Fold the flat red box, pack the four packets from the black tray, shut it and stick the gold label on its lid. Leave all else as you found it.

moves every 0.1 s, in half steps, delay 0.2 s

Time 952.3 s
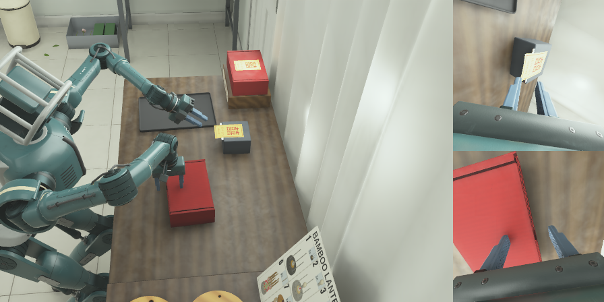C544 R459814524501600501401501484070e435736456 L487802598582557497557418504026e383759646

R498456498
R510428494504488498460
R525422485510468492460
R537442473516452489460e490492440
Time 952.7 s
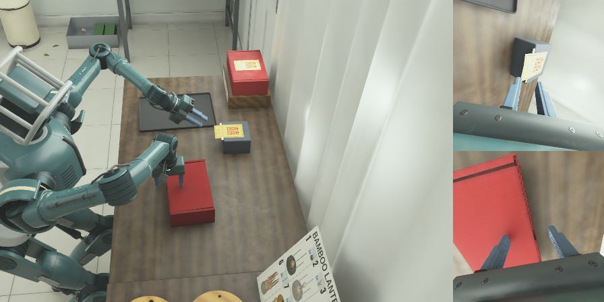C544 R459808524501600501401501483070e433733454 L487802599582557497557418504026e383759646

R543470468521444487460e495510432
R543492468521442487460
R543500468523440485460
R543500468523438485466
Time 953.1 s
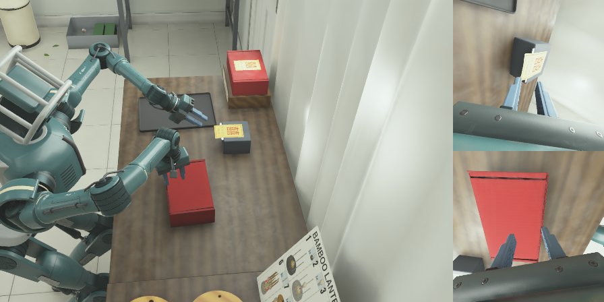C544 R467798518507599515414513450038e432735440 L487802598582557497557418504026e383759646

R541500468523440485500
R541502468523440483500
R539502467521440483500
R539500465521438485500
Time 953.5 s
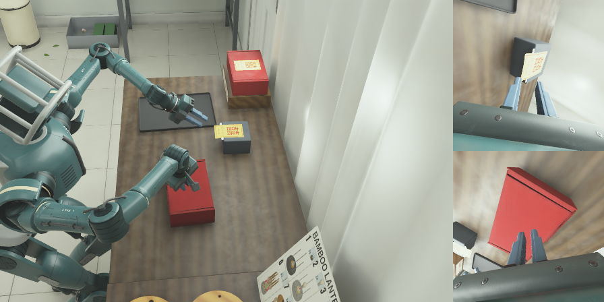C544 R476797512507594535446533422002e432746427 L487802598582557497557418504026e383759646

R537500467523438485500
R535500467523440485500
R533500467521442485500
R525500475514456489500
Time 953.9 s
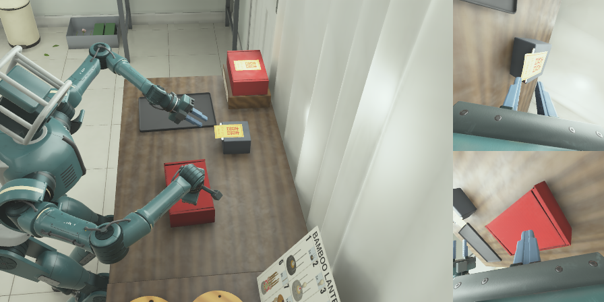C544 R484797504498586551489550414000e432757423 L487802598582557497557418504026e383759646

hold
R502500500502494498500
hold
hold
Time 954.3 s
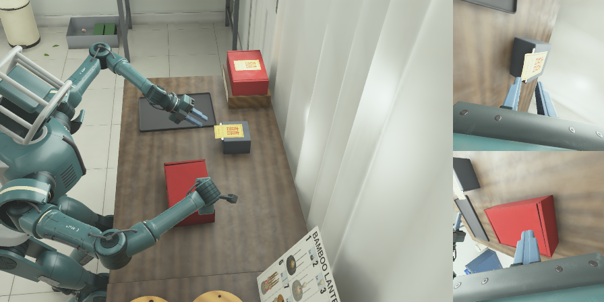C544 R489797500490582557513558419000e433760424 L487802598582557497557418504026e383759646

hold
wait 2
R502500500
hold
hold
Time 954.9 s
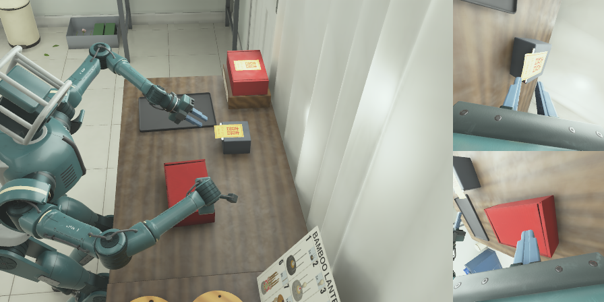C544 R489797500490582557514558420000e433760424 L487802598582557497557418504026e383759646

hold
L518522501
L538542503500498500500
L548550504
L550544502500500500497
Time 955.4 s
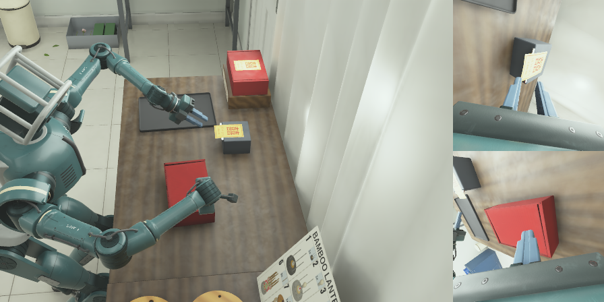C544 R489797500490582557514558420000e433760424 L490805599582557497557418504026e387760645

L548532502
L542518502500500500477
L524506501
L510496500
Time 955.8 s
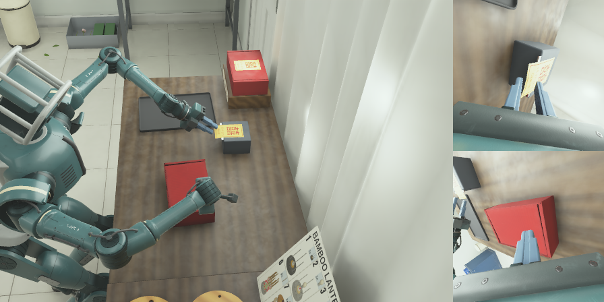C544 R489797500490582557514558419000e433760424 L500813599582557497558418505019e395761641

hold
hold
hold
L504502500
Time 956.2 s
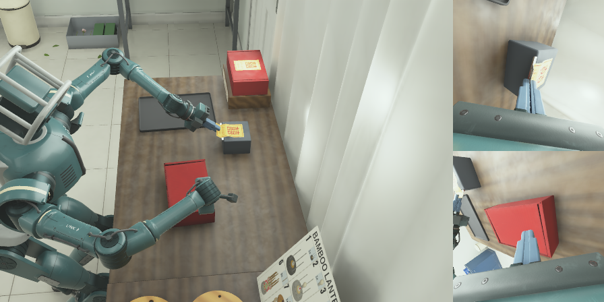C544 R489797500491582557514558420000e433760424 L502812599582557498557418505000e396761640

L508480500
L516452501e504472494
R500498500 L522424501500500502500e508458488
L526408501500500506500e511452484
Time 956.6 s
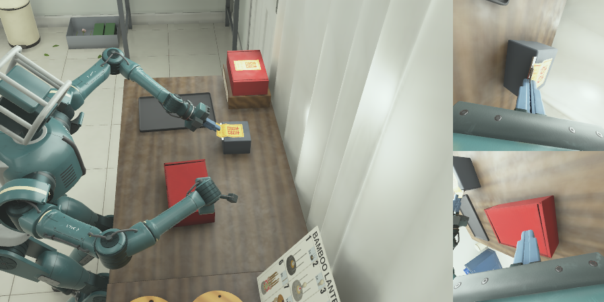C544 R489797500490582557513558420000e433760424 L504807599582557498557418505000e397759640

L524396499500500508500e513450480
L512398488500500510500e511448478
L490428458500498510500
L471462425500498508500
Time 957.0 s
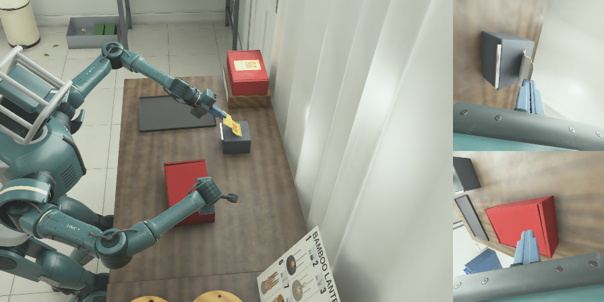C544 R489797500490582557514558420000e433760424 L508790599579561497561421505000e399748636

L457484408500496506500
L454494404500496504500
L454500404500496504500
L452500404e525472465
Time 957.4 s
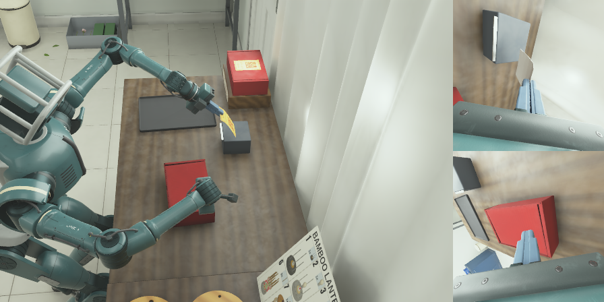C544 R489797500490582557514558420000e433760424 L501782583576566499565425507000e402742631

L452500404500498502500e528470459
L452500402498496504500e532468449
L454498404498496504500
L452498404500496504500
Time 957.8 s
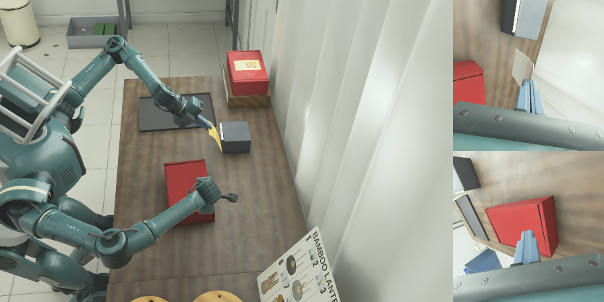C544 R489797500490582557514558420000e433760424 L491782563574567501567426508000e408736623

L452500404500496504500
L454500402500498504500
L456500404500498504500e529472421
L465504415e525478423
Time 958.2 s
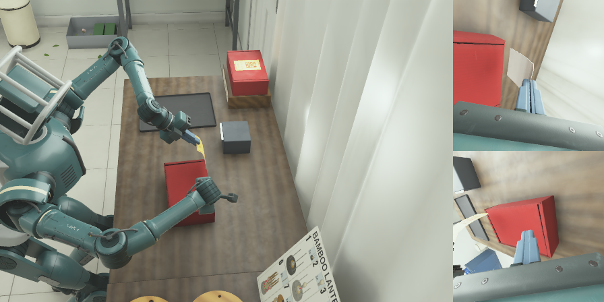C544 R489797500490582557514558419000e433760424 L481781542572569503568428511000e416731608

L492514444500498502500e520496445
Re498492500 L517526475
L520520495
hold
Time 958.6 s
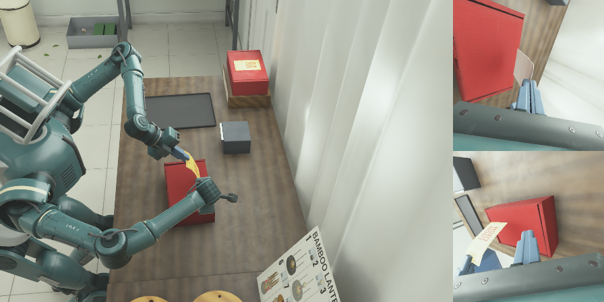C544 R489797500490582557513558420000e433760424 L476783527571570504569429512000e420729596

hold
L500500502
hold
hold
